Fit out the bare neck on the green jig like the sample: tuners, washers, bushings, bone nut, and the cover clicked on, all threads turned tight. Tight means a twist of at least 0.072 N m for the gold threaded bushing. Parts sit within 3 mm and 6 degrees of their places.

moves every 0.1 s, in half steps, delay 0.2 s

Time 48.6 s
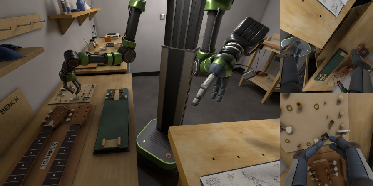C534 R392622436506600508600494497014t500484646i512515647m488514646e477576480 L559572344477596483423471443126t500575645i512426647m488426647e589579429

R502500502
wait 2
R500506500
R500514498
R500524498
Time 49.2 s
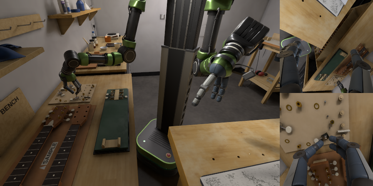C534 R392622436506600508600495497014t500484646i512515647m488514646e477576481 L559572344477596483423471443126t500575645i512426647m488426647e589579429

R500528500t500502499i500499499
R500526500i500498499m500499500
R502520502i500499500
R502512502
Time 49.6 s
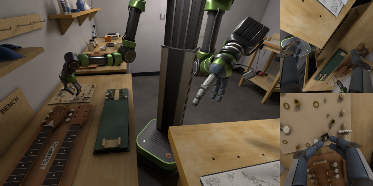C534 R392626435506600508600494497012t500485646i512514646m488514646e477576480 L559572344477596483423471443126t500575645i512426647m488426647e589579429

hold
hold
R502500502498500500500t500503500i500496500m500497500
Rt500504500i500495500m500496500
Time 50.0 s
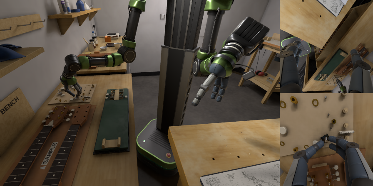C534 R392628436506600508600494497011t500486645i512514647m488514646e477576481 L559572344477596483423471443126t500575645i512426647m488426647e589579429

Rt500504500i500495500m500496500
Rt500504500i500495500m500496500
Rt500504500i500495500m500496500
R500498500t500504500m500496500
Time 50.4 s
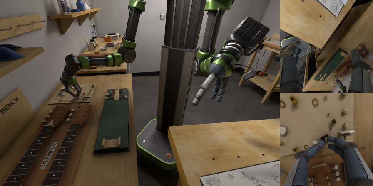C534 R392628436506600507600494497003t500490645i512509647m488510646e477576481 L559572344477596483423471443126t500575645i512426647m488426647e589579429

Rt500501500i500498499m500500499
Rt500503498i500496498m500499499
Rt500505497i500494497m500498499
Rm500497499
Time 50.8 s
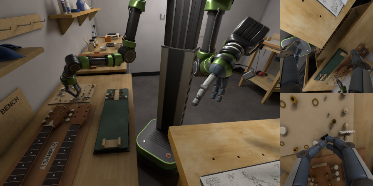C534 R392628436506600507600494497000t500491646i512508647m488507646e477576481 L559572344477596483423471443126t500575645i512426647m488426647e589579429

R502498502t500503499m500498500
Rt500501500i500496499m500500501
hold
Rt500502499m500501500
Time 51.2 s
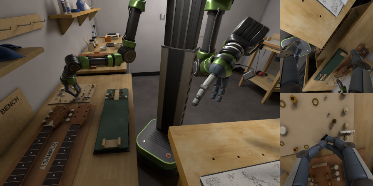C534 R392628435506600507600494497000t500492645i512507647m488505645e477576481 L559572344477596483423471443126t500575645i512426647m488426647e589579429

Ri500496498
R502486500
R502464502
R506432502
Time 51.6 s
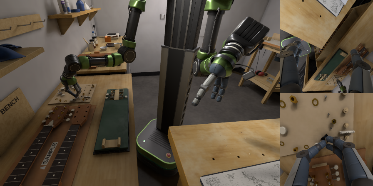C534 R392628436506600507600494497000t500492645i512507647m488505646e477576481 L559572344477596483423471443126t500575645i512426647m488426647e589579429

R512400505500502500500
R537398512500508500500
R579422525500518500500
R616458535500526500500
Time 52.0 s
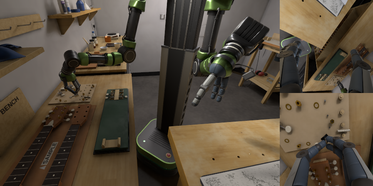C534 R392620436506600507600494497000t500492645i512507647m488506646e477576481 L558572344477596483423471443126t500575645i512426647m488426647e589579429

R640480543500532500500
R647490545500534500500t500503499m500499500
R649494545500534498500t500504499i500495498
R647498545500534498500
